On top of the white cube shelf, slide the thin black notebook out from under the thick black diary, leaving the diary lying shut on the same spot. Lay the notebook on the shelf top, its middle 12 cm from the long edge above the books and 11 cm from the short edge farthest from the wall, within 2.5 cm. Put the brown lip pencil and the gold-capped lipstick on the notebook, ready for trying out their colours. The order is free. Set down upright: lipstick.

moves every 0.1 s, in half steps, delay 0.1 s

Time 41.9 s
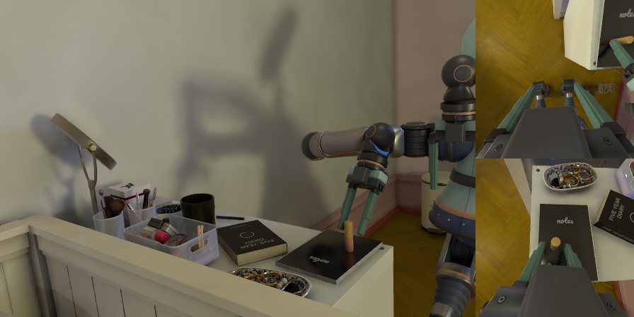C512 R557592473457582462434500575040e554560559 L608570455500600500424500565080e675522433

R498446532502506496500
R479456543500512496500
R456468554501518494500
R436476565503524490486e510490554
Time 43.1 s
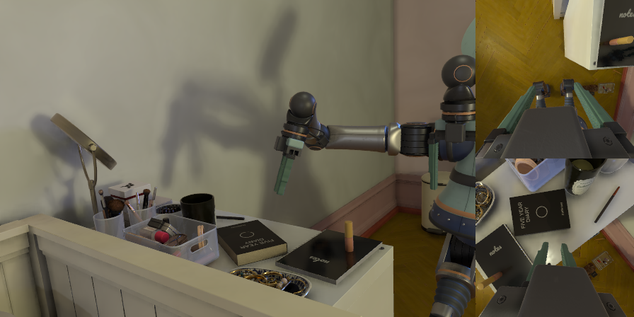C512 R516582517468595494498506600026e559557580 L608570455500600500424500565080e675522433

R421512577502540486500e497492492
R426516571503532488500e495490487
R429522564503526493500e495494487
R434528559503520495500
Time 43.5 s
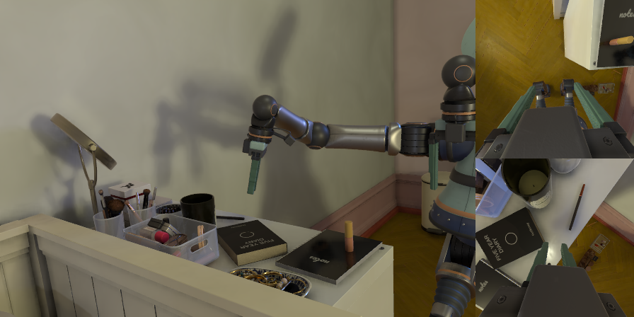C512 R499585533478598503525503597026e558556577 L608570455500600500424500565080e675522433

R437532556502514496500
R442532552502512496500
R446530547502512496500
R454524540501510498500
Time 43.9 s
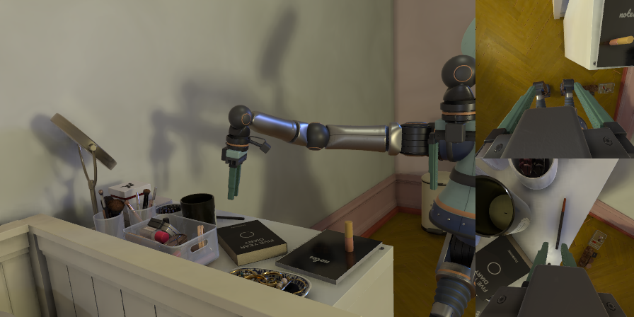C512 R486592545484598506535501594026e556556572 L608570455500600500424500565080e675521433

R466516528502506501500
R479510516502504501500
R489504508
hold
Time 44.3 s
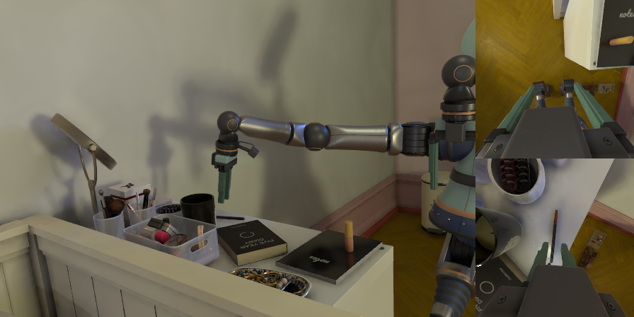C512 R481595549485599507538500592026e556555567 L608570455500600500424500565080e675521433

hold
hold
R496506498
R494516499
R493526501
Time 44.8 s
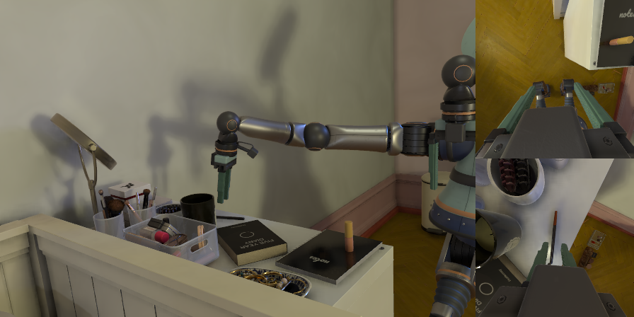C512 R481596549484598507538500592026e555555567 L608570455500600500424500565080e675521433

R492534503
R490538502
R493538501
R496528500
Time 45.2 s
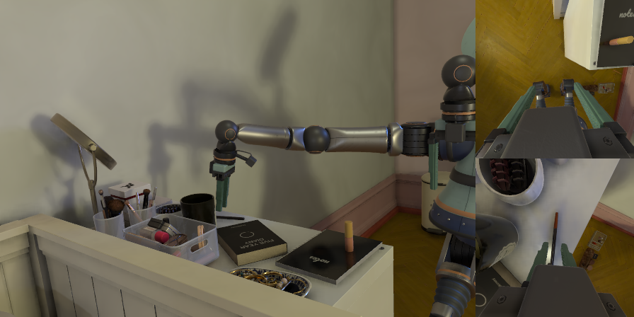C512 R479604549484599507538500592026e555558566 L608570455500600500424500565080e675521433

R497518501
hold
hold
hold
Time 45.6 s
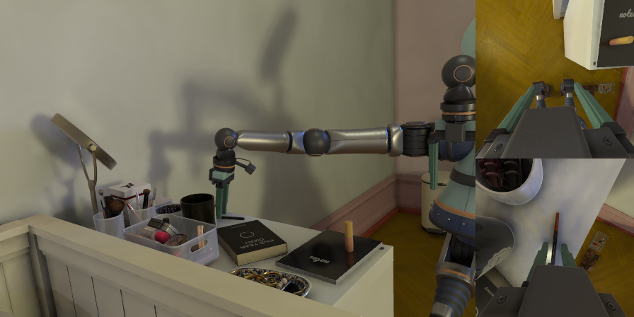C512 R478607549484598507538500592026e555559566 L608570455500600500424500565080e675521433

R500502500
R498508499
R498512499
R499512497
R498510499
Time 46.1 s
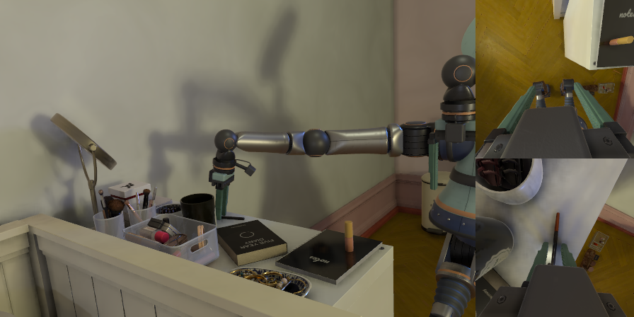C512 R478609549484599507538500592026e555560566 L608570455500600500424500565080e675521433

R500500500
hold
hold
hold
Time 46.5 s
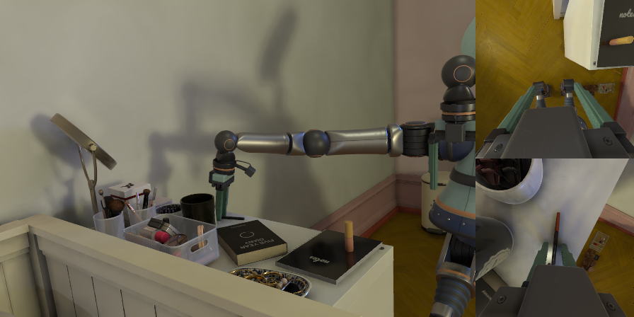C512 R478609549484599507538500592026e555560566 L608570455500600500424500565080e675521433

hold
hold
R498500499500500500495
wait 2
R500500500500500500495
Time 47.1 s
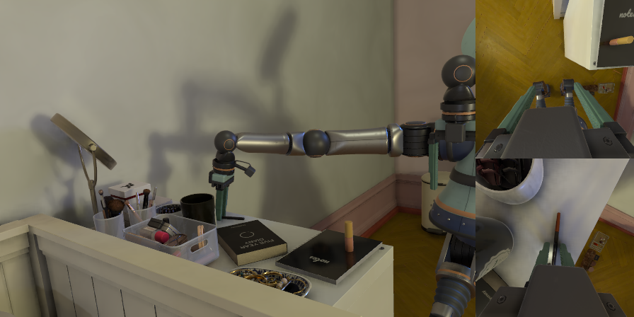C512 R478609549484599507538500592021e555560565 L608570455500600500424500565080e675521433

hold
R500500500500500500495
hold
R500500500500500500497
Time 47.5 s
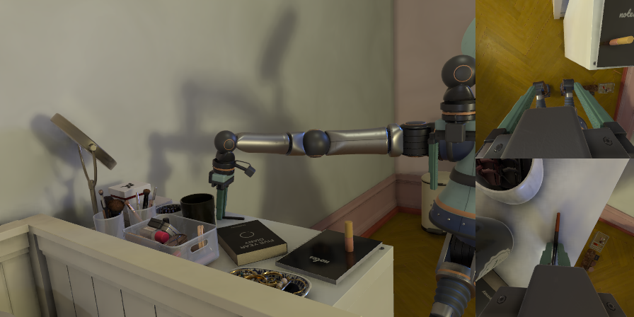C512 R478609549484599507538500592011e555560565 L608570455500600500424500565080e675521433

hold
R500500500500500500497
hold
hold
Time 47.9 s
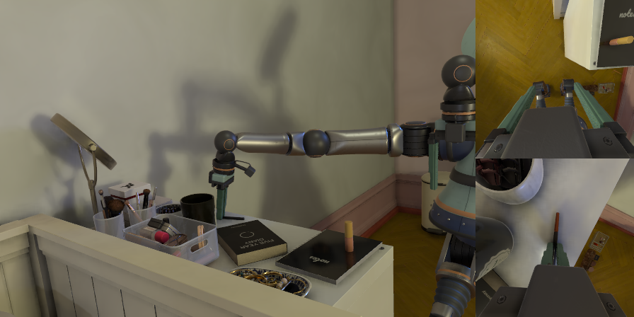C512 R478609549484599507538500592007e555560565 L608570455500600500424500565080e675521433

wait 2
R500494500
R500484500
R501470498
R505462494500498500500
R515460483500496500500
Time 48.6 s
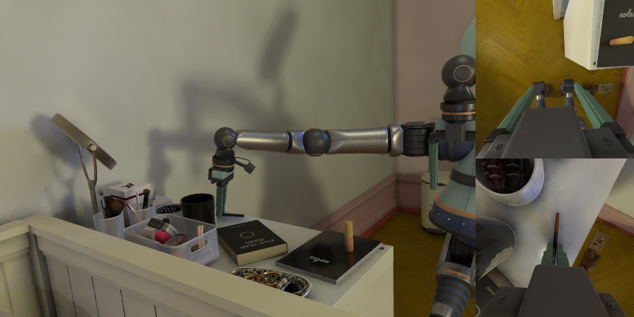C512 R478604549484599507538500592007e555558564 L608570455500600500424500565080e675521433

R525462470500492500500
R539472452501488498500
R551482436501484498500
R559490424499480497500
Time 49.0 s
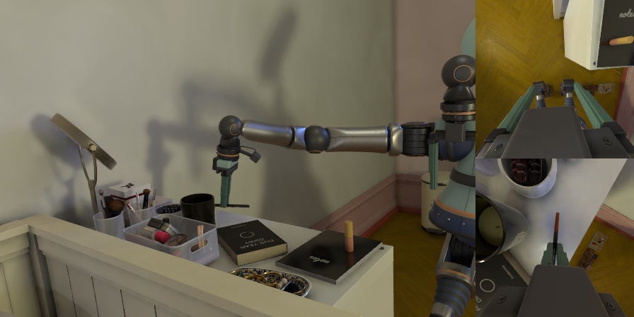C512 R485597541484598506531499595007e556558569 L608570455500600500424500565080e675521433

R562492421499478497500
R561494423499476497500
R558496426500474496500e501498494
R554498428500470496500
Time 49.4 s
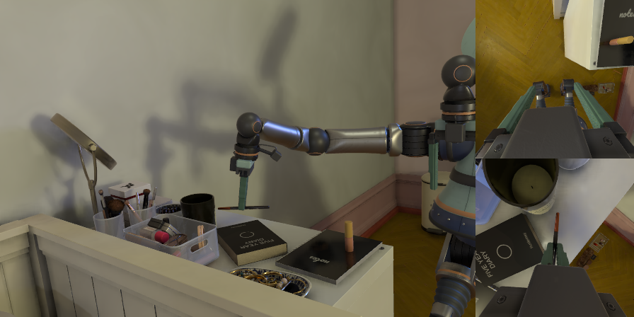C512 R499595524484599503514499599007e556559569 L608570455500600500424500565080e675521433

R553498430499468497500
R554502435499466497500
R552502434500464496500
R552500434502464496500
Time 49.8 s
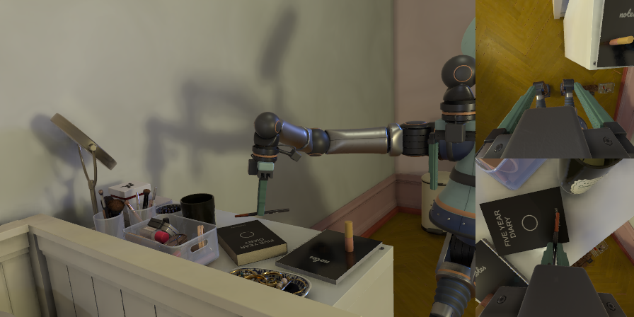C512 R510595509486599499489499599007e555560565 L608570455500600500424500565080e675521433

R551500436501466498500
R551500436499466497500
R551500436500464496500e498496468 Le499500502
R550504437499466497500
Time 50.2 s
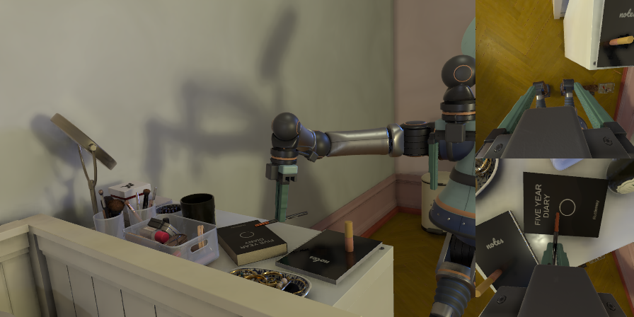C512 R522595495488599496463499593007e554560558 L608570455500600500424500565080e675521433

R549508439499470497500
R545516444499476497500
R541522447501482498500
R537528456501486498500
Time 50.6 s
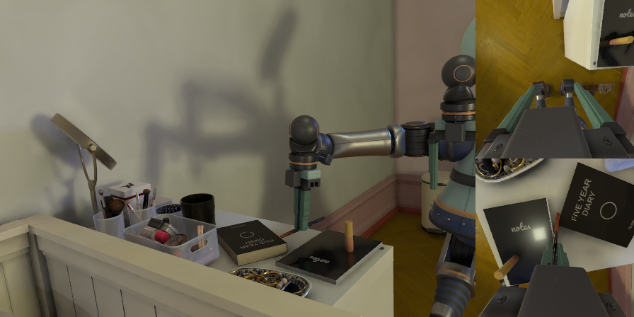C512 R533597482491599494444500583007e554561550 L608570455500600500424500565080e675521433

R528530465498492499500
R518530476498496499500
R511526487500498500500
R505520494
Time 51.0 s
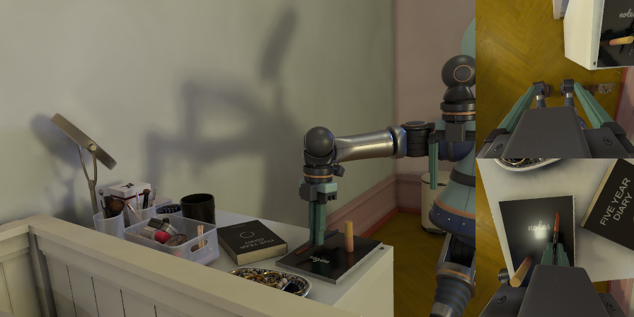C512 R538604475492599494439500579007e555564546 L608570455500600500424500565080e675521433

R501518498
R500514500
R500512500
hold
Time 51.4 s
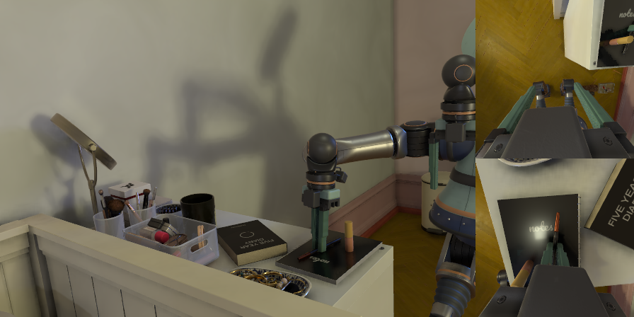C512 R539606475491599493439500579007e555565547 L608570455500600500424500565080e675521433

hold
R500506500
R502500501501498498519
hold
R500500500500500500500
hold
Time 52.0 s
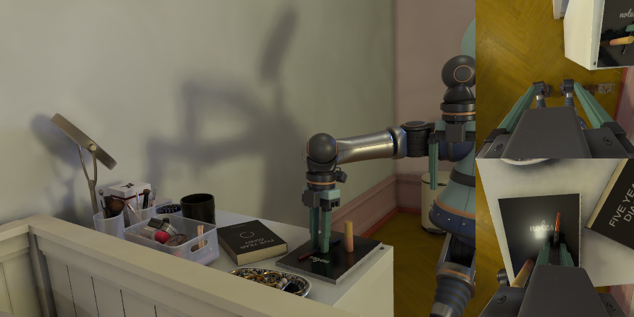C512 R539606475492599493439500579026e555565547 L608570455500600500424500565080e675521433

hold
R500496500
R497492501
R499474502
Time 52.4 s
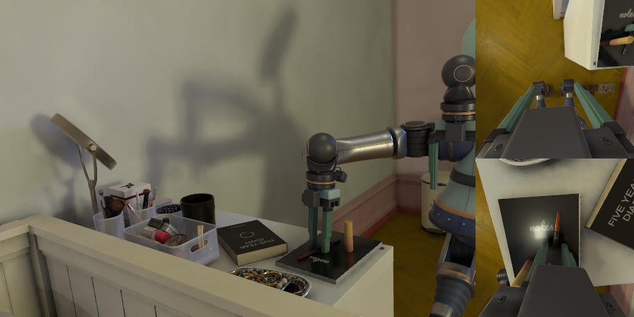C512 R539605475492599493439500579026e555565546 L608570455500600500424500565080e675521433

R501454507499500502500e498476504
R500440522498500504500e499470521
R499434539496500505500
R498432555494500508500e499474557
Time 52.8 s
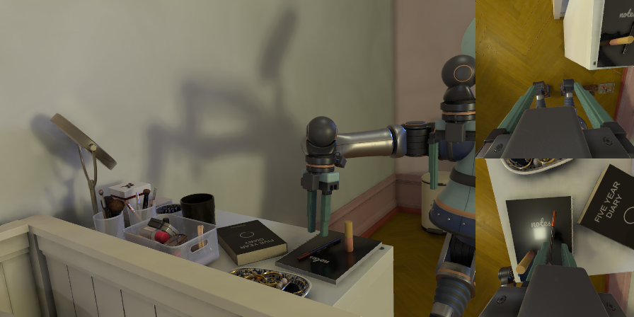C512 R539593480489599491439500579026e554559551 L608570455500600500424500565080e675521433

R497436565492500512500e503468572
R497442567492500512500
R498452559494500508500
R500466542496500505500
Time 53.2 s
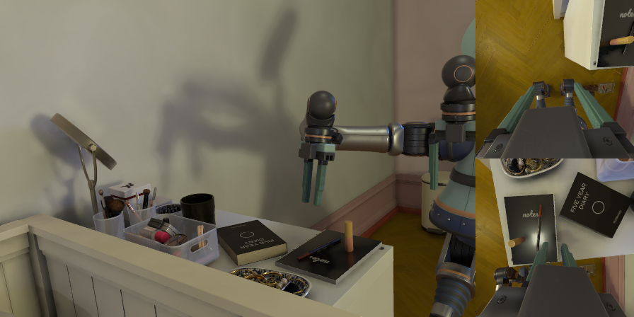C512 R538580493481597485439500579026e555554565 L608570455500600500424500565080e675521433

R500478527496500503500
R498490513
hold
hold
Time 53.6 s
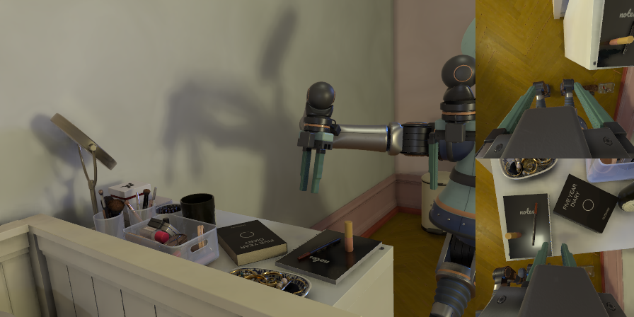C512 R538577497480597484439500579026e556554569 L608570455500600500424500565080e675521433

hold
hold
hold
hold
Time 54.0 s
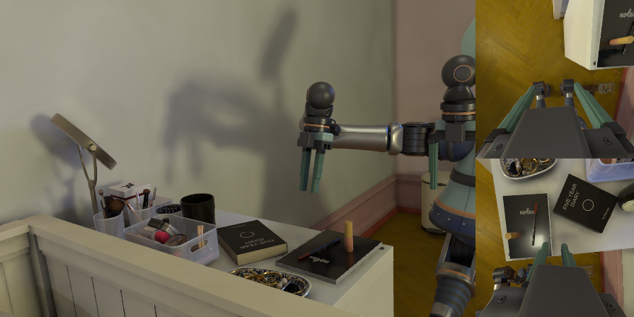C512 R538577497480597484439500579026e556554569 L608570455500600500424500565080e675521433

hold
hold
hold
hold
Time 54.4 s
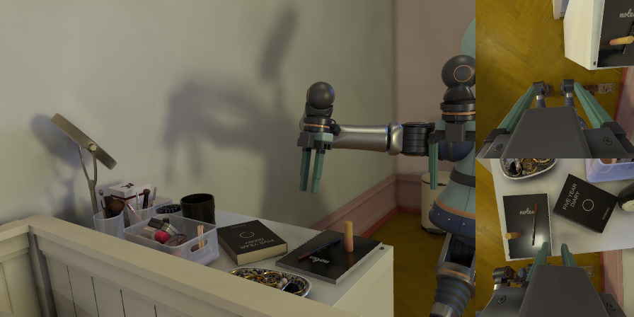C512 R538577497480597484439500579026e556554569 L608570455500600500424500565080e675521433

done
